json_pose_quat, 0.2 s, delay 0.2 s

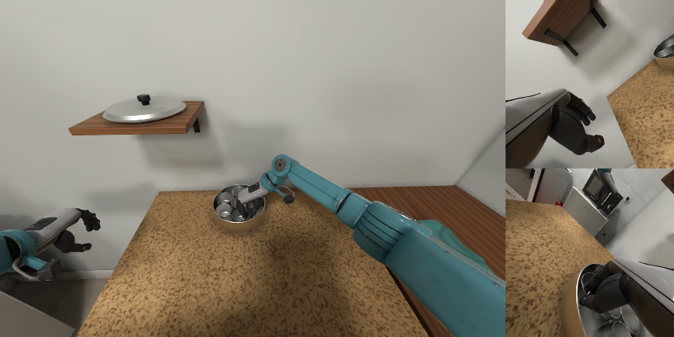R 588 -9 833, -2 6 -100, 2 100 6, 0, tips 15 39 125, 21 54 125, 4 54 126. L 459 388 932, 30 4 -95, -95 -12 -30, 31, tips 15 -24 124, 21 -70 126, 4 -70 125. Base. Head -3 35. Camera 178 -4 1325, 81 -4 -58, -5 -100 0
{"right": {"position": [0.588, -0.009, 0.833], "rotation": [0.012, -0.009, -0.999, -0.030], "gripper": 0.000, "thumb": [0.015, 0.039, 0.125], "index": [0.021, 0.054, 0.125], "middle": [0.004, 0.054, 0.126]}, "left": {"position": [0.459, 0.388, 0.932], "rotation": [0.115, -0.742, 0.652, -0.101], "gripper": 0.031, "thumb": [0.015, -0.024, 0.124], "index": [0.021, -0.070, 0.126], "middle": [0.004, -0.070, 0.125]}, "base": [0.000, 0.000, 0.000], "head": [-0.049, 0.618]}

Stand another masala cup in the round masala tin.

{"right": {"position": [0.585, -0.001, 0.826], "rotation": [0.011, -0.009, -0.999, -0.030], "thumb": [0.016, 0.053, 0.120], "index": [0.020, 0.045, 0.122], "middle": [0.004, 0.048, 0.123]}, "left": {"index": [0.021, -0.069, 0.126], "middle": [0.004, -0.069, 0.125]}, "head": [-0.048, 0.617]}
